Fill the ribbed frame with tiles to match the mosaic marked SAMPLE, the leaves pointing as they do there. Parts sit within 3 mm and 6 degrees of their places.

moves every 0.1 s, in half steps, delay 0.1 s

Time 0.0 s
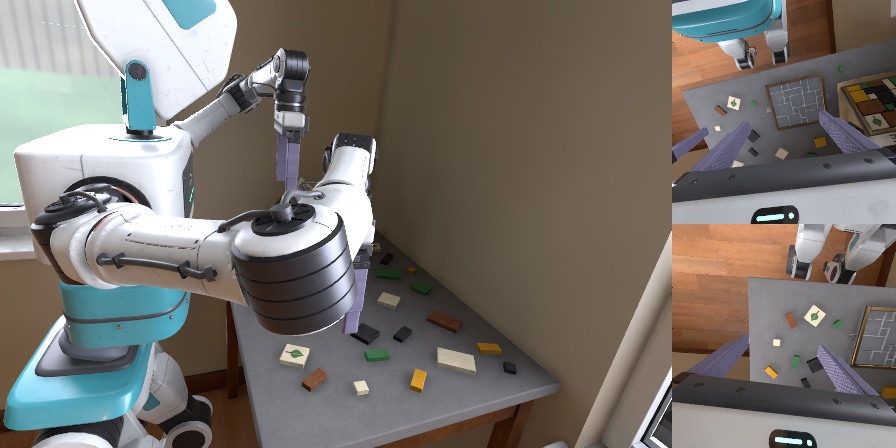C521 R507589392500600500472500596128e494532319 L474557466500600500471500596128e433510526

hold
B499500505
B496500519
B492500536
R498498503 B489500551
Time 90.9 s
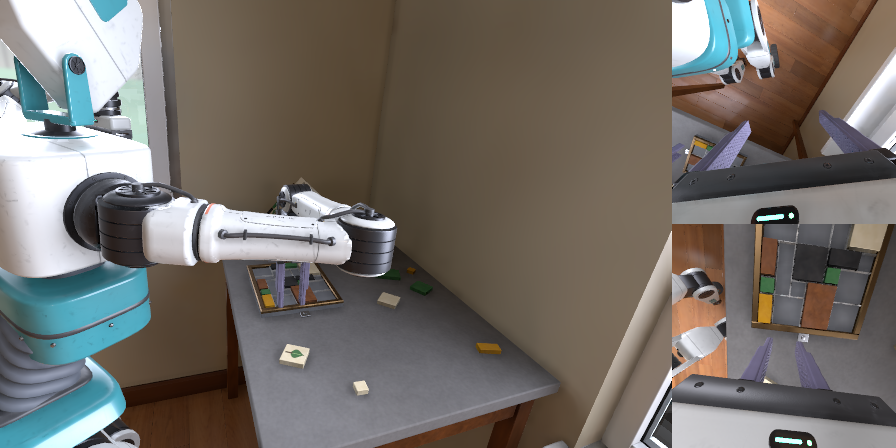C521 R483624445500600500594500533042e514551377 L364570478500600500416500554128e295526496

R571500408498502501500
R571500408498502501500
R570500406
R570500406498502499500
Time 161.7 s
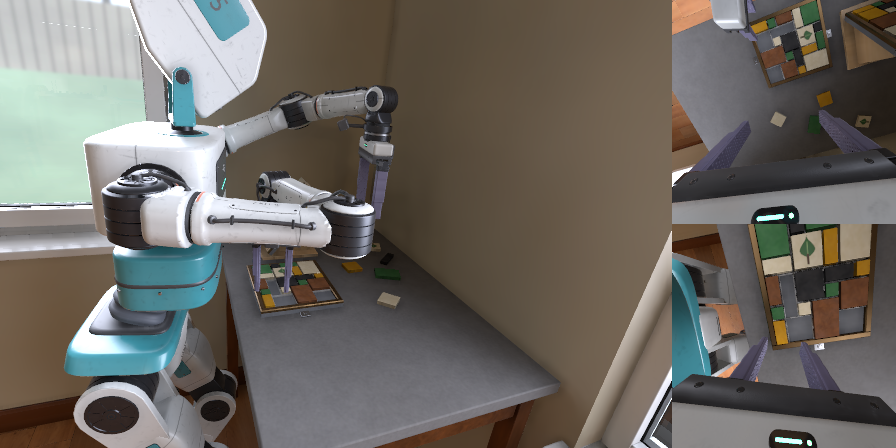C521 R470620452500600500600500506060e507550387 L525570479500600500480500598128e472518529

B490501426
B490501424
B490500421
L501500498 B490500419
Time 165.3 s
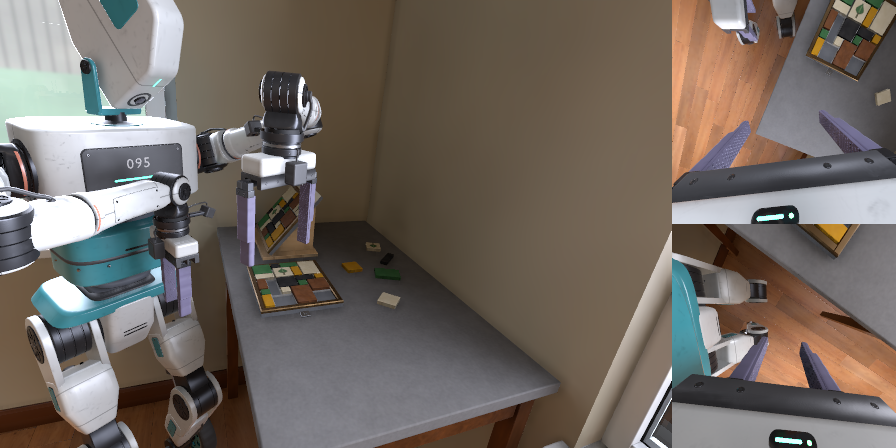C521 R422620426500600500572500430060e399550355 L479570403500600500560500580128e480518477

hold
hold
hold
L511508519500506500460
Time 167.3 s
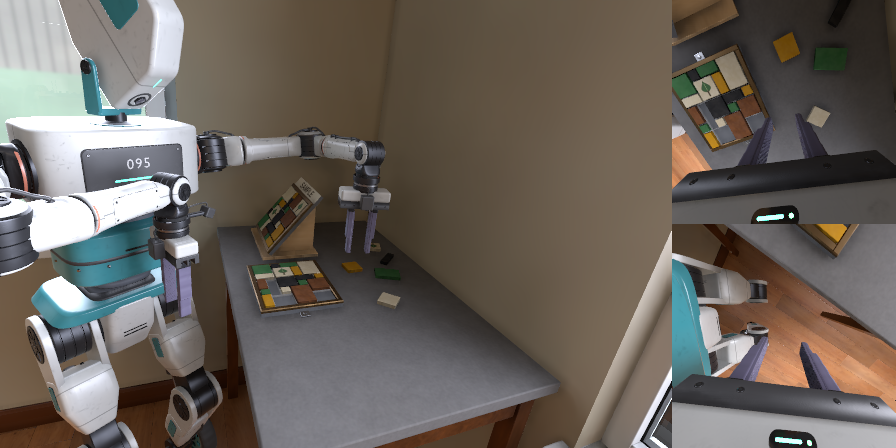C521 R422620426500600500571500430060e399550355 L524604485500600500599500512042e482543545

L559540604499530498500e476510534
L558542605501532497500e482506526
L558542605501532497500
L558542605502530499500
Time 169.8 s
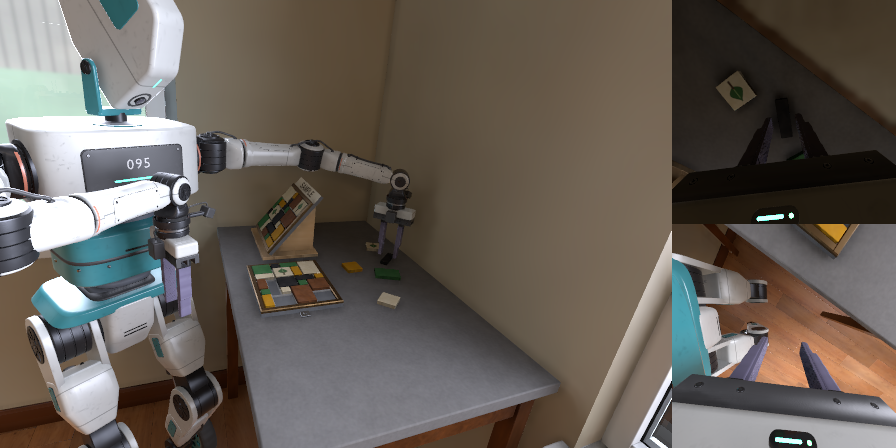C521 R422620426500600500571500430060e399550355 L556631541499600500590501455042e482551546

L500510500
hold
L500500500
L500500500499500498472
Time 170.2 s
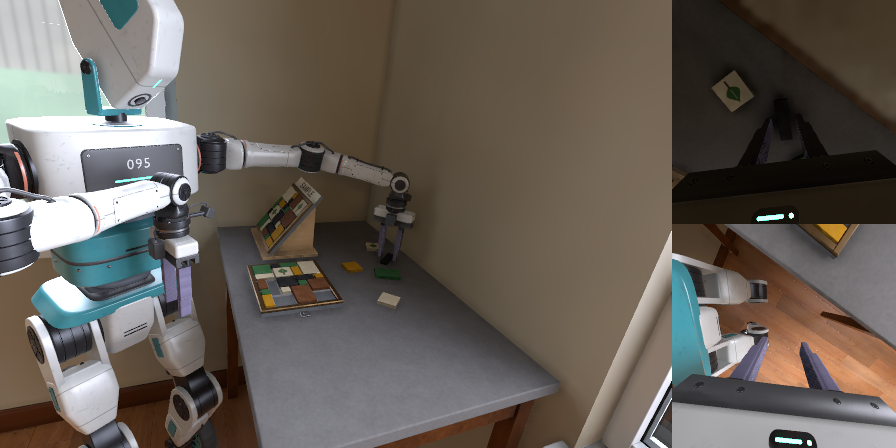C521 R422620426500600500571500430060e399550355 L556633541499600500590501456042e482552545

hold
L500500500500500500500
L500500500
hold
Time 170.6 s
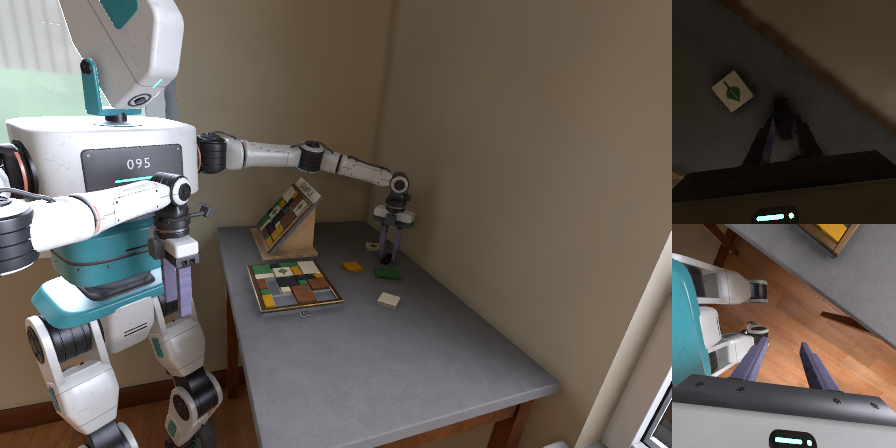C521 R422620426500600500571500430060e399550355 L556633541500600500590500455035e482552546

hold
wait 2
L496482500e498486507
L489466493500498500500
L476460481500492500500
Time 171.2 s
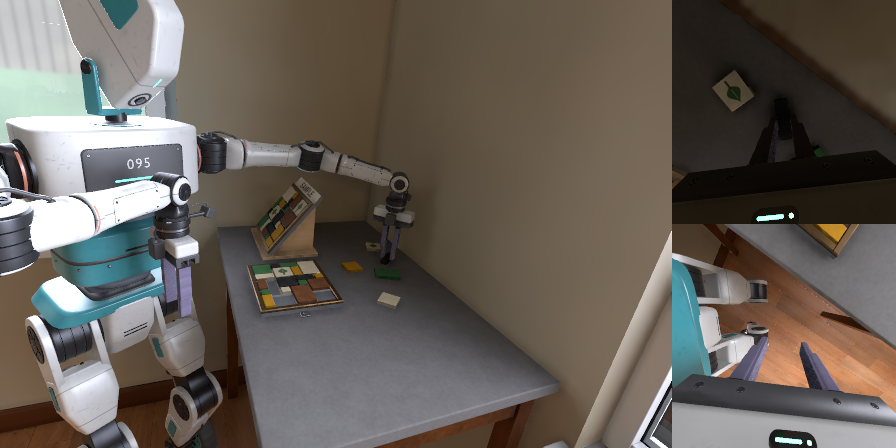C521 R422620426500600500571500430060e399550355 L556633541500600500590500455023e482551546

L460464468500488500500
L438470453500484500500
L418476439499478503500
L406486430499476503500
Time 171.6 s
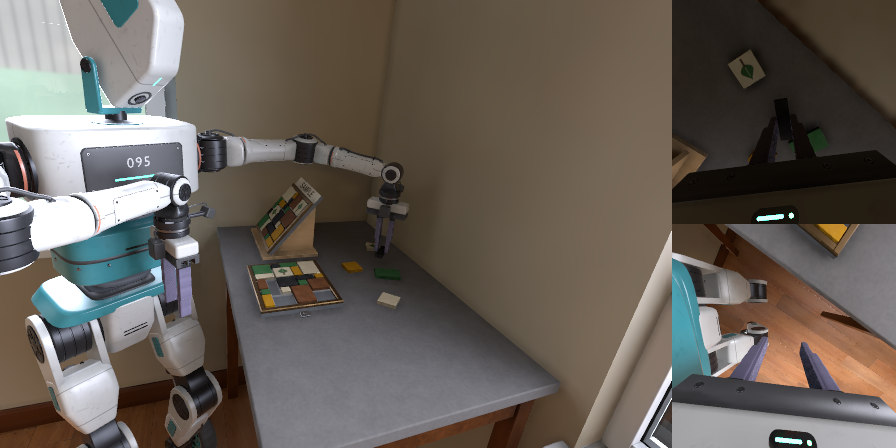C521 R422620426500600500571500430060e399549355 L549624536501600501592499462023e475548556

L402496425499474503500
L400500424499474503500
L397500423499474503500
L397500423499472503500
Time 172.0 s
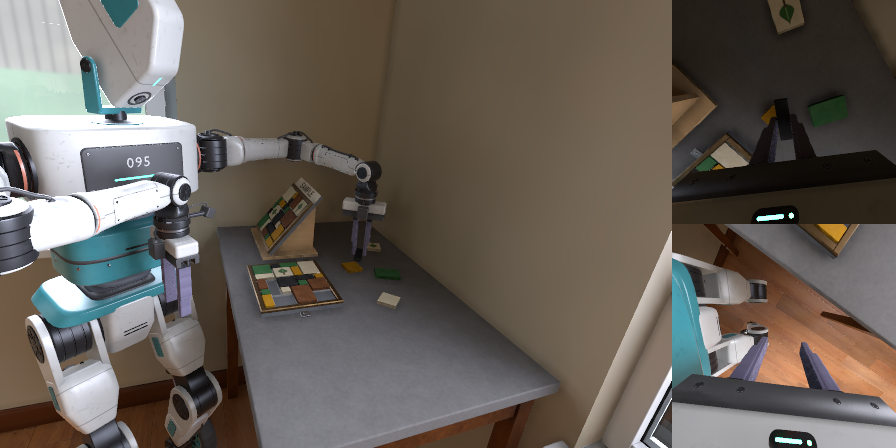C521 R422620426500600500571500430060e399549355 L526622518501600501598499482023e466549564

L400502424499472503500
L400502424499474503500
L399502422499474503500
L397500423499474503500
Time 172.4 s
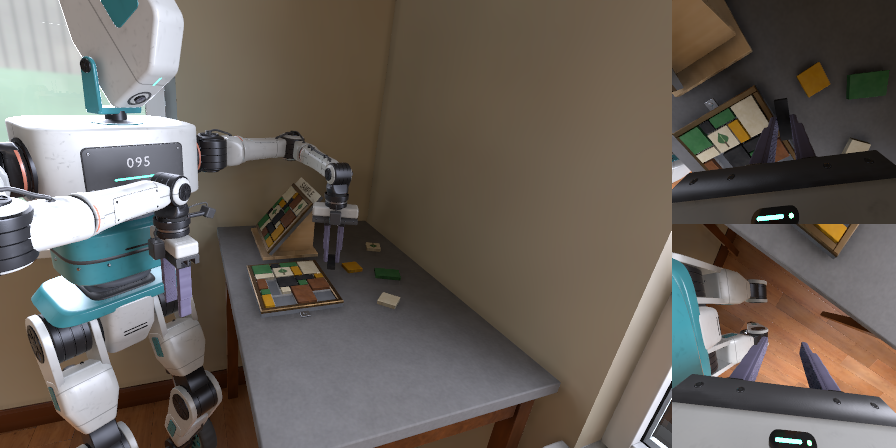C521 R422620426500600500571500430060e399549355 L504622501502600501600498503023e465549566

L397500423497474503500
L400502424499472503500
L402502423500474504500
L417508437500480504500
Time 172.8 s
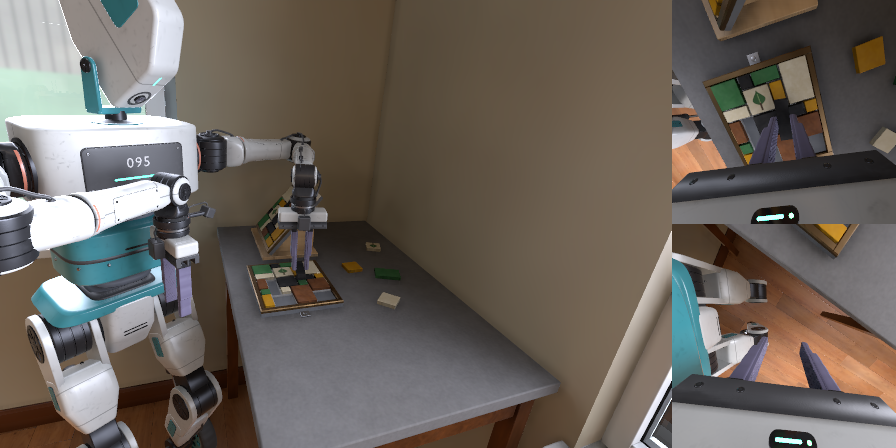C521 R422620426500600500571500430060e399549355 L481622485502600500597498524023e472549559

Re502500499 L442516457499484503500e537484450
L468516476
L488510490498496501500
L495508498
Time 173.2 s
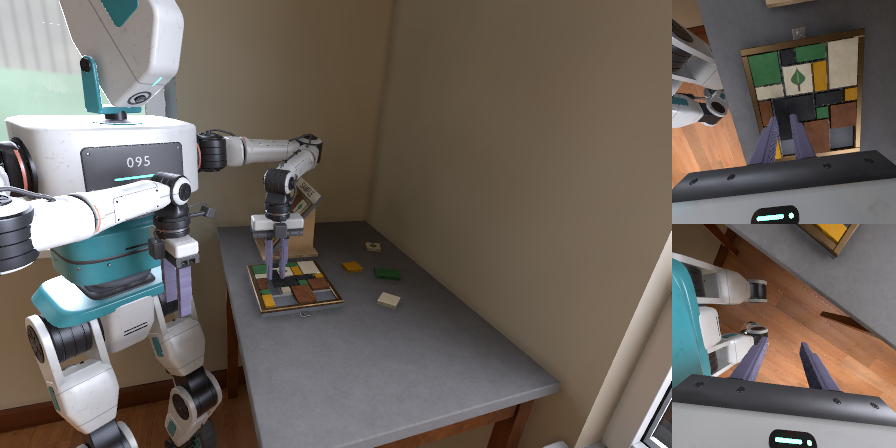C521 R422620426500600500571500430060e399549355 L468624475501600500594499535023e481547548

L500506500
hold
L500502500
hold
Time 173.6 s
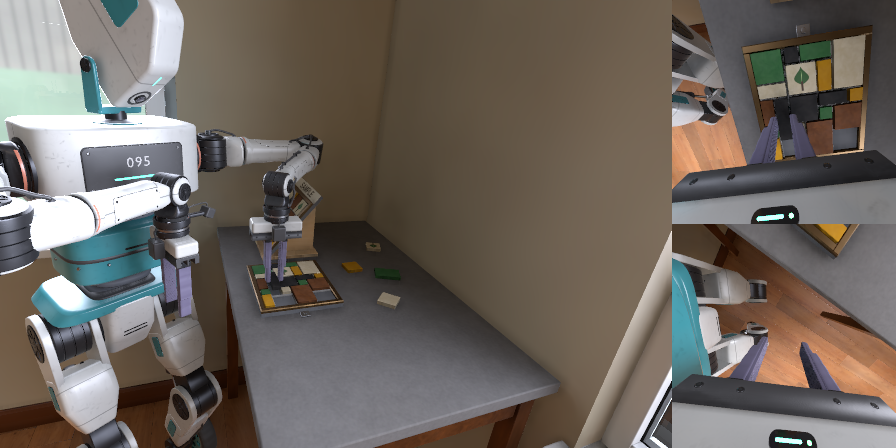C521 R422620426500600500571500430060e399549355 L468626474500600500593500536023e481548548

hold
L501508497
L501516497
L499518498
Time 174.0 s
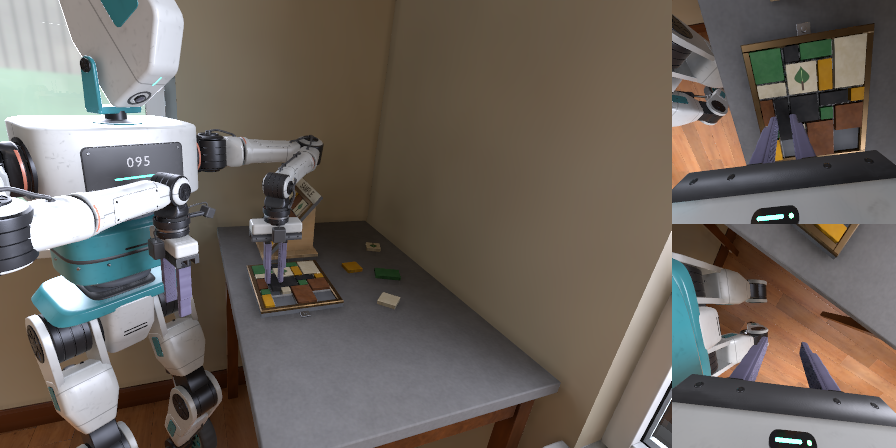C521 R422620426500600500571500430060e399549355 L468627474500600500593500536023e481548548

L499514498
L500508500
L500502500
hold
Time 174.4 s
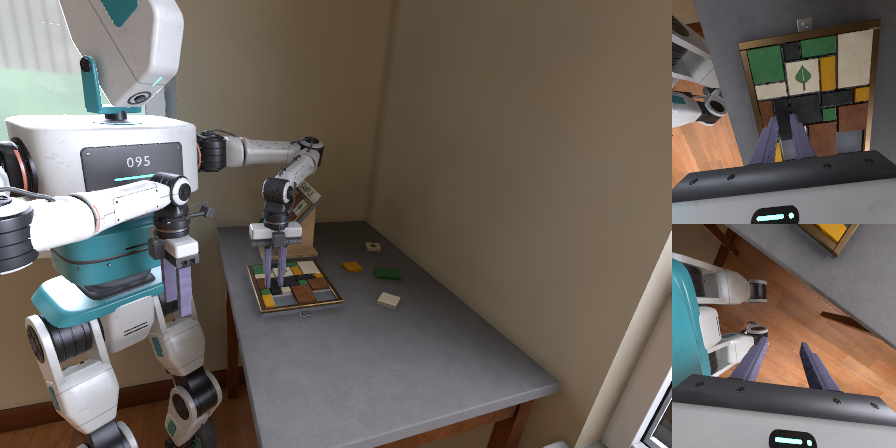C521 R422620426500600500571500430060e399549355 L468629474500600500593500536023e482549547

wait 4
L500500500500500500510
L500500500500500500509
hold
hold
hold
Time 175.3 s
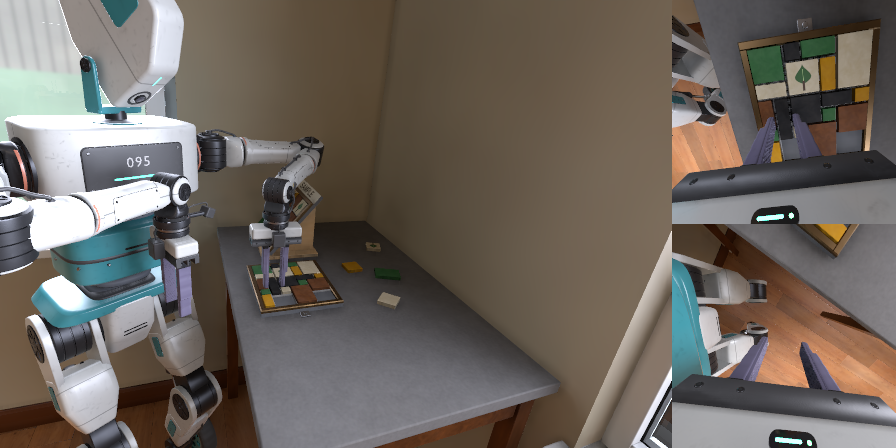C521 R422620426500600500571500430060e399549355 L468629474500600500593500536033e482549547

hold
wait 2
L503482503
L509468507500502500538
L521474518500504500500
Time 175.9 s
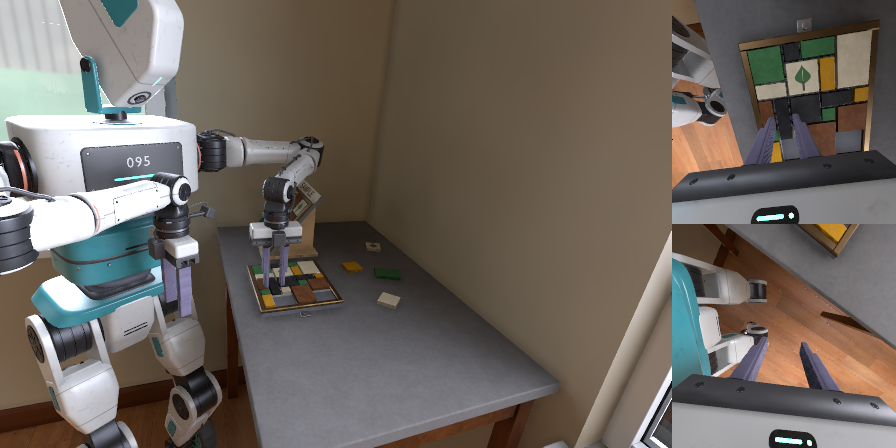C521 R422620426500600500571500430060e399549355 L468628474500600500593500536032e481549547

L538488533502504499500
L560496554500506500500
L582500572500510500500
L588500583500512500500
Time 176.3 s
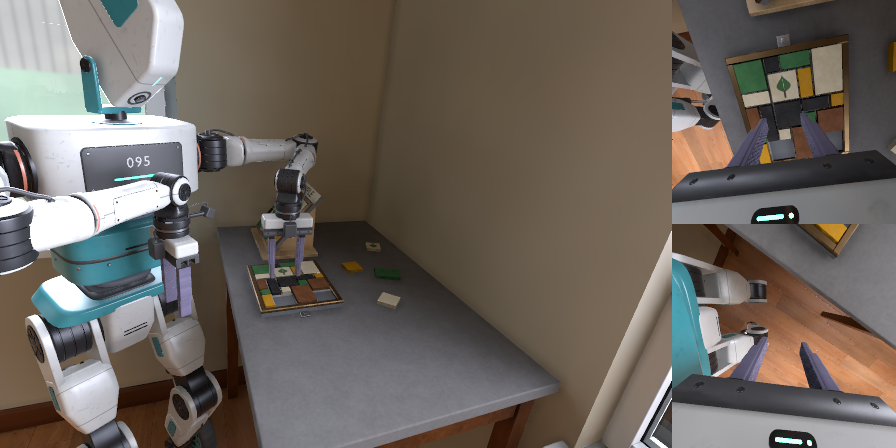C521 R422620426500600500571500430060e399549355 L474624479500600500594500533061e475548556

L586500583502512499500
L584500584502512499500e459508534
L585500586502512499500e467510525
L584500589501510497500e473506519
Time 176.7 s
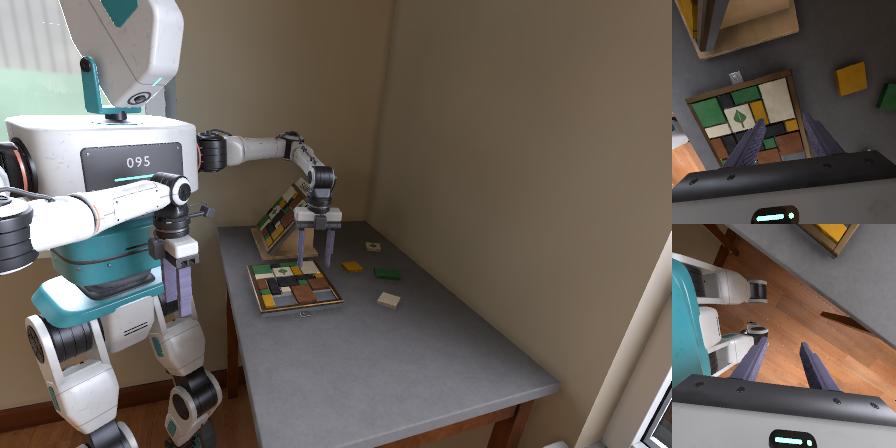C521 R422620426500600500571500430060e399550355 L496624500499600500597501524070e463549567

L582500589501510497500e481502511
L578500591502512499500e489502506
L576500591502512499500e496502500
L575500594501512497500e501500497
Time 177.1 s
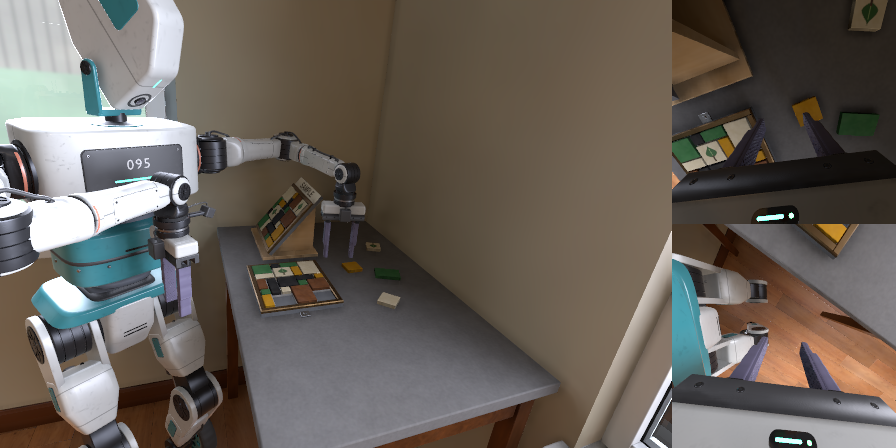C521 R422620426500600500571500430060e399550355 L514624520499600500599501516070e459550570

L575500594501512497500e511498494
L574502596502512499500e519498487
L572500597502512499500
L570500598501512497500
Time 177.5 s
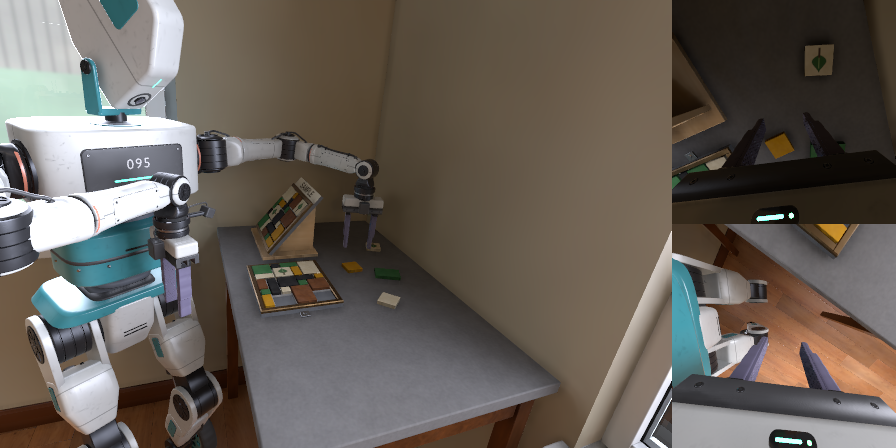C521 R422620426500600500571500430060e399550355 L530624541499600499600501507070e461550569

L566502593503512497500
L551508575503508497500
L536514551503506497500
L520516527
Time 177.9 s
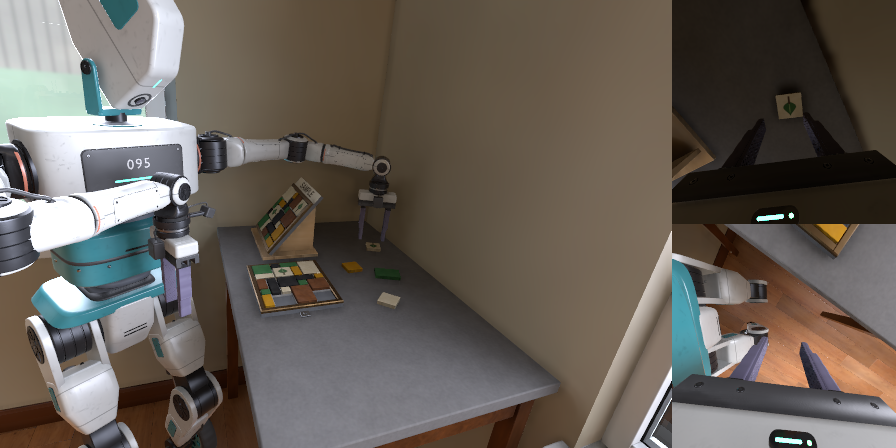C521 R422620426500600500571500430060e399550355 L543625561499600499600501500070e469550562

L509514507502502499500
L504508500
hold
hold
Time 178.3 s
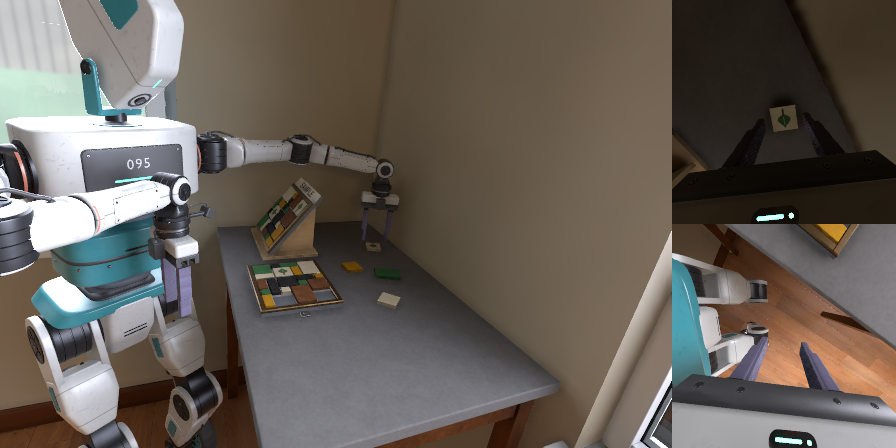C521 R422620426500600500571500430060e399550355 L546628565500600500600500498070e472550559

hold
L499514498
L500526496
L500524496
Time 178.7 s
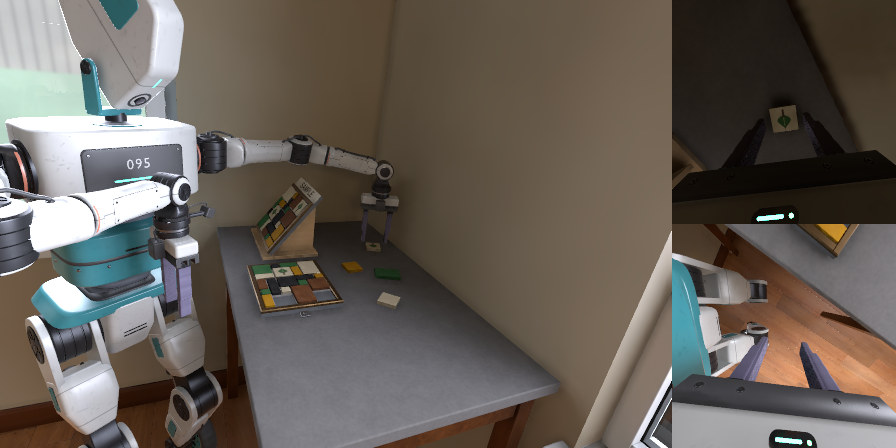C521 R422620426500600500571500430060e399550355 L546630565500600500600500498070e472550560

L499518498
hold
hold
L500500500500500500472
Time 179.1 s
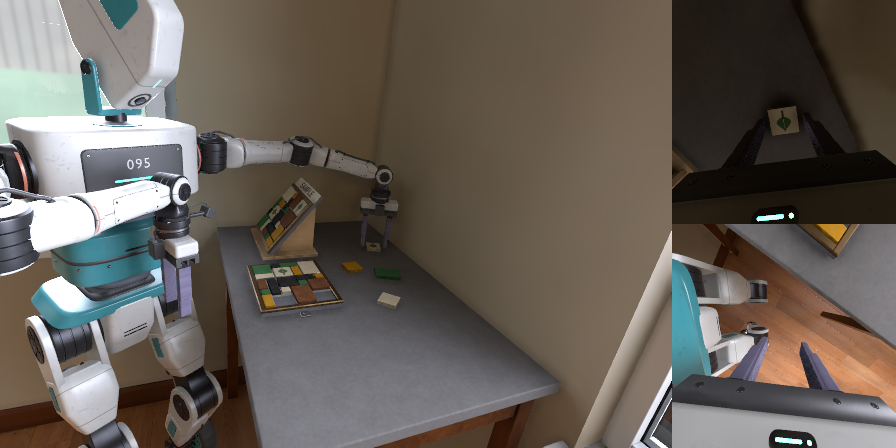C521 R422620426500600500571500430060e399550355 L546633564500600500600500498070e472551559

hold
hold
hold
hold
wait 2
